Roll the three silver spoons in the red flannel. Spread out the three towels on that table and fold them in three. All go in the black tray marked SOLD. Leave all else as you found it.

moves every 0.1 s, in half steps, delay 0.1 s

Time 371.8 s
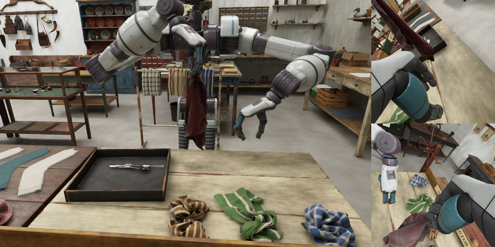C521 R508536488500600500563500422000t519550654i530564655m506564654e401543544 L566606492500600500600500498046t521475653i530409655m506409655e668537569

hold
R516502501500496500500 L521498498
R534504501500492500500 L544494499
R548506503500490500500 L564490498
R555504504500490500500 L574490497
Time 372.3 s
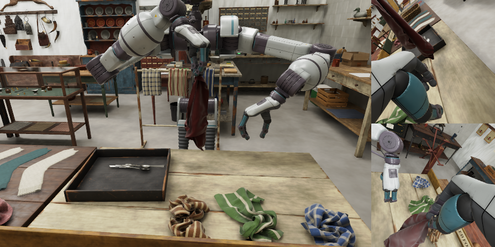C521 R513537488500600500566500425000t519550654i530564655m506564654e403543542 L572605492500600500600500498046t521475653i530409655m506409655e669536572

R558504505500488500500 L582490496
R561506506500486500500 L585488497
R563508505500486500500 L587486496e520474532
R563508505500486500500 L589486497
R562508503499486498500 L587486496
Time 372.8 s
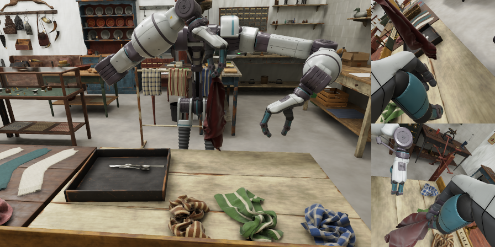C521 R529539490500600500574500433000t519550653i530564655m506564654e415543536 L595602490499600500600501498046t521475653i530409655m506409655e675531581

R562510503499488498500 L579488497
R561514502500490500500 L568490498
R564514500500490500500 L557492499
R568518498499490498500 L543494497
R571522499499490498500 L525496497
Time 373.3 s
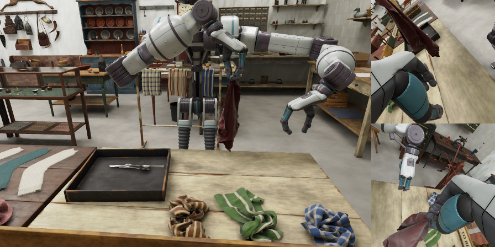C521 R547542490500600500581500442000t519550653i530564655m506564654e428544532 L614599490499600500600501498046t521475653i530409655m506409655e678528588

R569526500500490500500 L513498498
R566528499500490500500t505520493
R560530500499492498500e542506495
R553532499499492498500
R538534500499492498500
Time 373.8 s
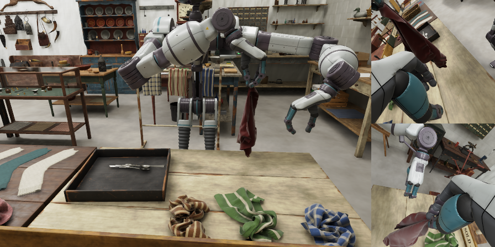C521 R564550489500600500586500449000t518550653i530564655m506564654e442546529 L617599489500600500600500498046t521475653i530409655m506409655e679527588

R522538500499492498500 L498502501
R503540501500492500500
R490540503500494500500
R478546504499494498500
R468552507499494498500
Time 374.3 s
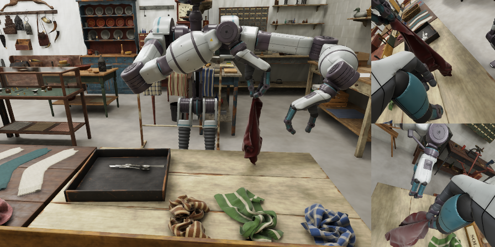C521 R567560490500600500589500455000t518550653i530564655m506564654e445551530 L616599489500600500600500498046t521475653i530409655m506409655e679527588

R461556506500496500500
R458558505500496500500
R455560504500494500500
R453560505500494500500
R454562507501492502500
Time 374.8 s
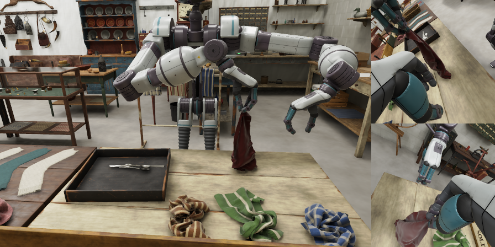C521 R556576491500600500591499460000t518550653i530564655m506564654e434562537 L616599489500600500600500498046t521475653i530409655m506409655e679527588

R454562507503492501500
R450564507502492499500
R445566507500490500500e446526535
R444568507500490500500e446522535 L496502500
R441568506500490500500 L491502500
